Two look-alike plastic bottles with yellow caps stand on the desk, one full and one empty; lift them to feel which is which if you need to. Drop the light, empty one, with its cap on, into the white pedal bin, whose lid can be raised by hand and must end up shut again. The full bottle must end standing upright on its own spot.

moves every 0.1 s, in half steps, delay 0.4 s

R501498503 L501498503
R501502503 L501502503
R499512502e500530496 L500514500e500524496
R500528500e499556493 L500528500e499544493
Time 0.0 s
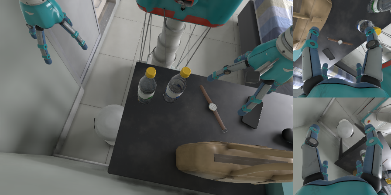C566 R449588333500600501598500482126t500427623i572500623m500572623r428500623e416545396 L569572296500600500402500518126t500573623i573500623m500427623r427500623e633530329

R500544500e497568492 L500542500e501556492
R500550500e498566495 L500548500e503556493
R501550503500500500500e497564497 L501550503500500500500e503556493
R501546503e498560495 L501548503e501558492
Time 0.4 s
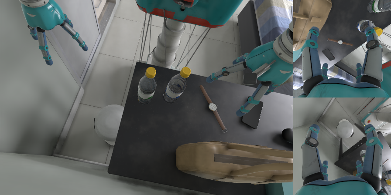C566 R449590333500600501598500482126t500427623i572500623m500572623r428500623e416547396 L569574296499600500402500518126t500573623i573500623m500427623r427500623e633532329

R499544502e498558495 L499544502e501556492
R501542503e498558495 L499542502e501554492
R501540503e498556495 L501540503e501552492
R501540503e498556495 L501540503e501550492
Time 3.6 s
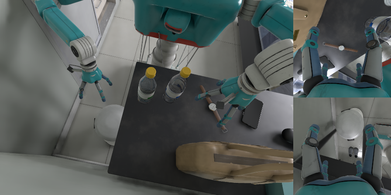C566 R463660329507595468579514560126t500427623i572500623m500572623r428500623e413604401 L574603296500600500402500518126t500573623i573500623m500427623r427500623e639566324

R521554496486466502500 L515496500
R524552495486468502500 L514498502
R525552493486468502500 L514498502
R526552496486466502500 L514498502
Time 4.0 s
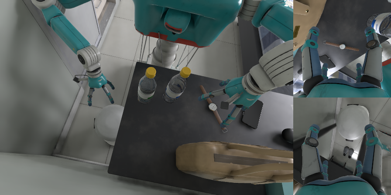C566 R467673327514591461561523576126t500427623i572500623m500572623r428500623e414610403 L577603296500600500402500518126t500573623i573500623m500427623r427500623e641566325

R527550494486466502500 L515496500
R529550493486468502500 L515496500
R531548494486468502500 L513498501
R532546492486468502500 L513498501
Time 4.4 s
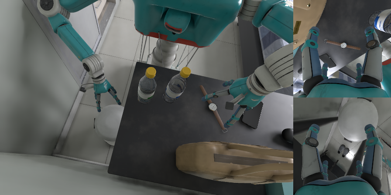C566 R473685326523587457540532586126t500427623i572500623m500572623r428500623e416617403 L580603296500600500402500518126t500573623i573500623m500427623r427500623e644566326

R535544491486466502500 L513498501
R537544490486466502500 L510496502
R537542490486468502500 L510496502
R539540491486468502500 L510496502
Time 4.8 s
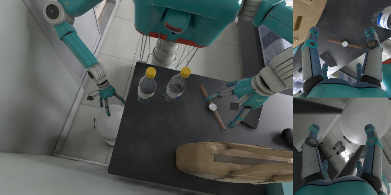C566 R479696324533583455517542589126t500427623i572500623m500572623r428500623e419623401 L583603296500600500402500518126t500573623i573500623m500427623r427500623e646566326

R543540493486466502500e529500449 L511498500
R545540492486466502500e536484428 L508498501
R544538489486466502500e546470411 L506498501
R544536489485466504500e561464402 L506498501
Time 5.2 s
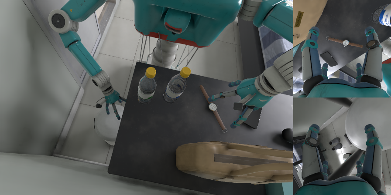C566 R487706322543579456494551586126t500427623i572500623m500572623r428500623e424627395 L585603296500600500402500518126t500573623i573500623m500427623r427500623e648566327

R542536490485468504500e573472410
R541534492488468503500e575490430 L504496502
R541532496489470504500e572506451
R532524497492476503500e555510470 L501496503
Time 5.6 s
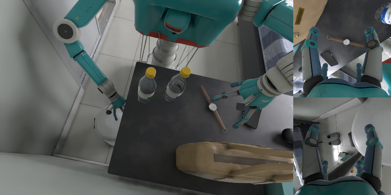C566 R498716320553575460472560575126t500427623i572500623m500572623r428500623e432624380 L587603295500600500402500518126t500573623i573500623m500427623r427500623e650567328

R516510498e528506486
Re508504497
hold
hold
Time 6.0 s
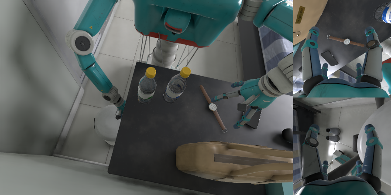C566 R507723318560573466455566560126t500427623i572500623m500572623r428500623e448621364 L587603295500600500402500518126t500573623i573500623m500427623r427500623e650567328

hold
R499498502498500499500
R501496503 L501496503
R499494502
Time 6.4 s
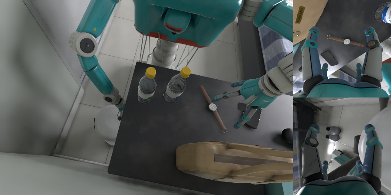C566 R508724318560573467453566559126t500427623i572500623m500572623r428500623e451622363 L587603295500600500402500518126t500573623i573500623m500427623r427500623e650567328

L501494503
hold
hold
R514512508500504496500
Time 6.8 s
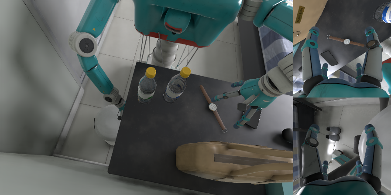C566 R508724318561572466453567558126t500427623i572500623m500572623r428500623e451623363 L587603295500600500402500518126t500573623i573500623m500427623r427500623e650567328

R526526516498508490500
R530536520495510487500
R531538518490512487500
R526534510483510495500
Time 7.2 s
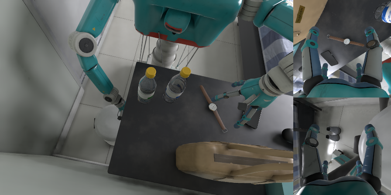C566 R508724318561572466453567558126t500427623i572500623m500572623r428500623e450622363 L588603296500600500402500518126t500573623i573500623m500427623r427500623e650566328

R513528499474508504500
R505522493471508507500e513574578
R501522494470508509500e523572580
R501520492469508510500e537564573
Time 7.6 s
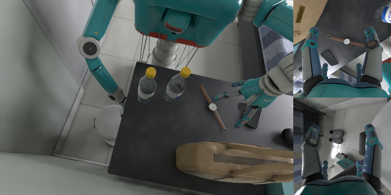C566 R515732321564565458464573558126t500427623i572500623m500572623r428500623e452635371 L588603296500600500402500518126t500573623i573500623m500427623r427500623e650566328

R501516492472506509500e544554563
R497490497485506504500
R494460499495508496500
R487434494500512489500
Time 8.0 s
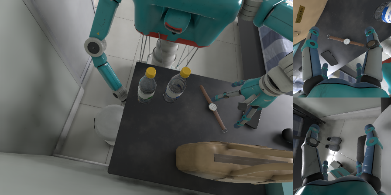C566 R516737319558557442462582543126t500427623i572500623m500572623r428500623e455650387 L588603296500600500402500518126t500573623i573500623m500427623r427500623e650566328

R481424494504518482500
R471418491503522477500
R463418490504526476500m500497501
R455416489507526475500e462490542
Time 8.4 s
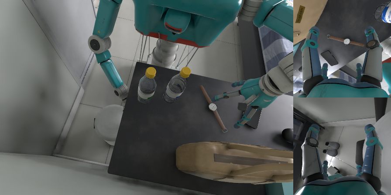C566 R515734319554552434464585537126t500427623i572500623m500574623r428500623e458657398 L588603296500600500402500518126t500573623i573500623m500427623r427500623e650566328

R448414490508526477500e458482532
R438414488511528481500m500496502e456478526
R430418486514528482500e455474522
R421426485516526483500
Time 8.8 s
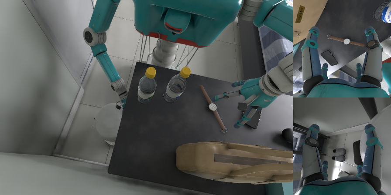C566 R508717316550546426486588546126t500427623i572500623m500575622r428500623e450657409 L588603296500600500402500518126t500573623i573500623m500427623r427500623e650566328

R415434484519526487500m500495502
R410440482525522493500
R406444480530516502500m500495502
R403456481532510507500e435408458
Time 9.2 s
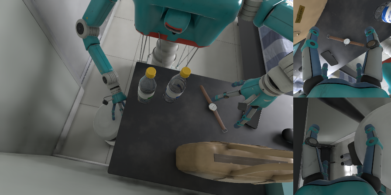C566 R494699314541547421509583554126t500427623i572500623m500575622r428500623e440653415 L588603296500600500402500518126t500573623i573500623m500427623r427500623e650566328

R404468486533508510500m500496502e448410459
R408482490533508510500e461420461
R414488491529508509500e473436466
R429494493525506509500m500500499
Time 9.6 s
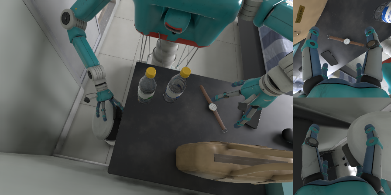C566 R474687310531560427521571567126t500427623i572500623m500572623r428500623e427640413 L588603296500600500402500518126t500573623i573500623m500427623r427500623e650566328

R442496494519504506500m500501499
R469498497m500502499
R489496500504500502500m500503499
Rm500503499
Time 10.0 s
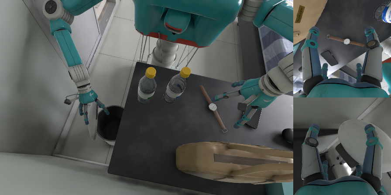C566 R455684308522577441522555580126t500427623i572500623m500569625r428500623e418623405 L588603296500600500402500518126t500573623i573500623m500427623r427500623e650567328

hold
R504494502t500504500i496500500m500497500r504500500
R513474506503504499500t500512500i488500500m500488500r512500500
R522448510505510498500t500512500
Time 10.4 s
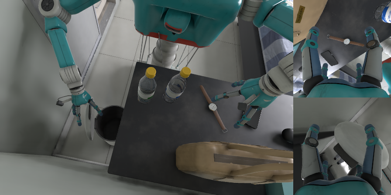C566 R449684307520582446522550584126t500427623i572500623m500571624r428500623e417619402 L588603296500600500402500518126t500573623i573500623m500427623r427500623e650567328

R536422514509516500500t500510499i489500499m500490499r511500499 L501498503
R545406518512518499500t500507499i490500499m500490499r510500499
R549396517512520497500t500506500i489500500m500489500r511500500
R547396518514520498500t500505500i488500500m500488500r512500500
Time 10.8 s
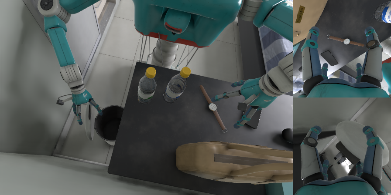C566 R451680308519583447524549584117t500435624i565500624m500565624r435500624e417618402 L587603296500600500402500518126t500573623i573500623m500427623r427500623e650567328

R547398518514520498500t500505500i487500500m500488500r513500500
R546396516514520498500t500506500i488500500m500488500r512500500
R546396516514520498500t500508500i488500500m500488500r512500500
R545396518512520497500t500509500i495500500m500495500r505500500
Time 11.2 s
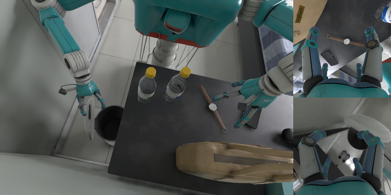C566 R460660311513586452536541584095t500444623i553500623m500553623r447500623e415611399 L588603296500600500402500518126t500573623i573500623m500427623r427500623e650567328

R543396517512520497500t500509500i495500500m500495500r505500500
R542396514513520499500t500510500i496500500m500496500r504500500
R546394514513520499500t500503500i494500499m500494499r506500499
R546396514514520498500t500511498i481500495m500481495r519500495e535438446
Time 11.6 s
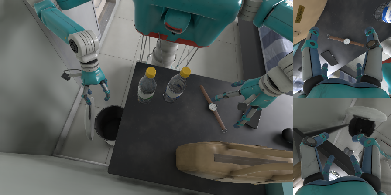C566 R470638315508591459550532581074t500452623i539500623m500539623r461500623e417602391 L588603296500600500402500518126t500573623i573500623m500427623r427500623e650567328

R548398515512520497500t500502500i499500500m500499500r501500500e535414456
R553398515512520497500t500510498i489500497m500489497r511500497e538396464
R558402513514520498500t500500501i509500502m500508502r491500502e549390469
R565408511514520498500e555392474
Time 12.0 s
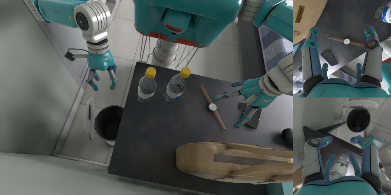C566 R479616318503594467562524575060t500461623i534500623m500534623r466500623e423592378 L588603296500600500402500518126t500573623i573500623m500427623r427500623e650567328

R575416509512518497500e567396477
R584426507512520499500e577412475
R594444505512520499500e587430471
R603460500512520497500e594444470
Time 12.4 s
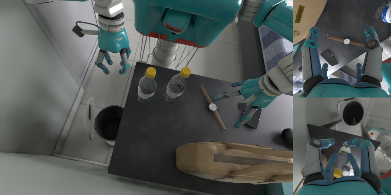C566 R491595321500597476573516566047t500468622i528500622m500528622r472500622e432571370 L588603296500600500402500518126t500573623i573500623m500427623r427500623e650567328

R608480498512520497500e598466467
R611498497512520497500e600484466
R610514494512520497500
R604520493512520499500
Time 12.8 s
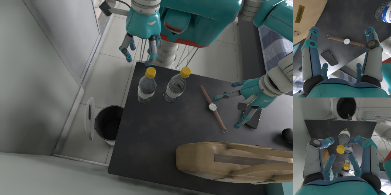C566 R510582322499599486583509555055t500466623i535500623m500534623r465500623e448552364 L588603296500600500402500518126t500573623i573500623m500427623r427500623e650567328

R585522496510516498500
R561518496505512498500
R531512499503506499500
R511502500
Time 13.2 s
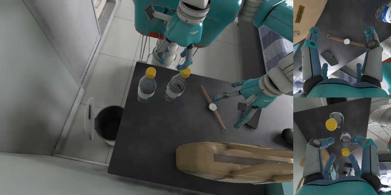C566 R534582320499600496591503542055t500466623i535500623m500534623r465500623e470547357 L588603296500600500402500518126t500573623i573500623m500427623r427500623e650567328

hold
hold
R499512502
R500526500501500498500t500504500i496500500m500496500r504500500
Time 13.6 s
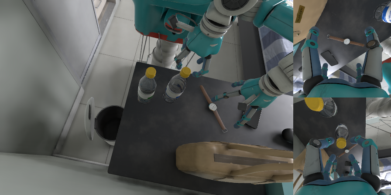C566 R545586319499600500593501536055t500466623i535500623m500534623r465500623e483549354 L588603296500600500402500518126t500573623i573500623m500427623r427500623e650567328

R499536497t500505500
R499540497t500505500i496500500m500495500r504500500e490516493
R500538500t500505500i496500500m500496500r504500500
R500530500t500505500i496500500m500496500r504500500
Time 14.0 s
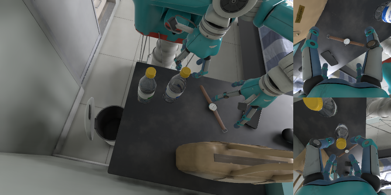C566 R545588319499600500593501536055t500466623i535500623m500534623r465500623e483550353 L588603296500600500402500518126t500573623i573500623m500427623r427500623e650567328

R500518500t500505500i496500500m500496500r504500500
Rt500505500i496500500m500496500r504500500
Rt500505500i496500500m500496500r504500500
Rt500505500i496500500m500496500r504500500
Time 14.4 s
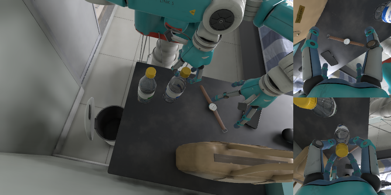C566 R545597319500600500593500536044t500472623i530500623m500529623r470500623e481554352 L588603296500600500402500518126t500573623i573500623m500427623r427500623e651566328

Rt500505500i496500500m500496500r504500500
Rt500505500i496500500m500496500r504500500
Rt500505500i496500500m500496500r504500500
R499494502t500505500i496500500m500495500r504500500
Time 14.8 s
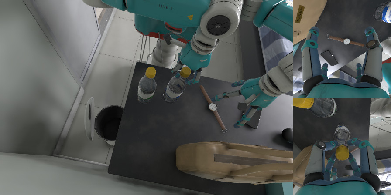C566 R545599319500600500593500536033t500478623i526500623m500525623r474500623e481555351 L588603296500600500402500518126t500573623i573500623m500427623r427500623e651567328

R499474502t500501500i496500500m500500501r504500500
R501452503t500499499i496500500m500500499r504500500
R501442503t500499499i496500500m500500499r504500500
R501446503i496500500r500500501
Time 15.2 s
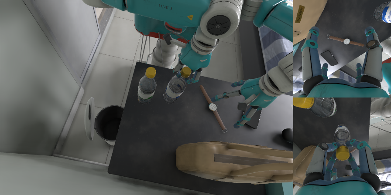C566 R545598319500600500593500536025t500483623i521500623m500521623r479500623e481555351 L588603296500600500402500518126t500573623i573500623m500427623r427500623e650567328

R501466503t500504499i495500498m500493498r505500498
R501486503t500511495i486500492m500483493r515500492
Rt500517491i478500486m500475487r524500486
Rt500517490i477500485m500474485r525500484
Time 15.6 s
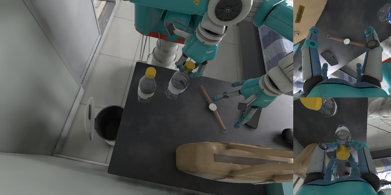C566 R545589318500600500593500536026t500483623i518500623m500522623r481500623e482552352 L588603296500600500402500518126t500573623i573500623m500427623r427500623e650567328

Rt500515491i478500487r525500485
hold
Rt500514492i479500488m500474485
R491494516498502499500
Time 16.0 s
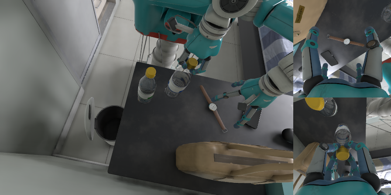C566 R545586319500600500593500536020t500486622i515500622m500520623r482500623e483550353 L588603296500600500402500518126t500573623i573500623m500427623r427500623e650567328

R479488537496504498500e460484511
R464480561495508496500e436476520
R454476580493512495500
R440476585493514495500
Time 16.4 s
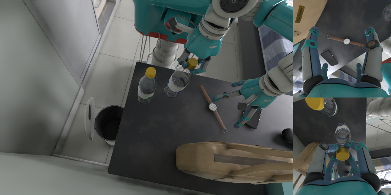C566 R544587319500600500593500536020t500486622i515500621m500520623r482500623e483550353 L588603296500600500402500518126t500573623i573500623m500427623r427500623e650567328

R430480578495514498500
R419484569495514496500
R411488559493516495500e402496557
R402496539493516497500i480501488r525501485e402504564
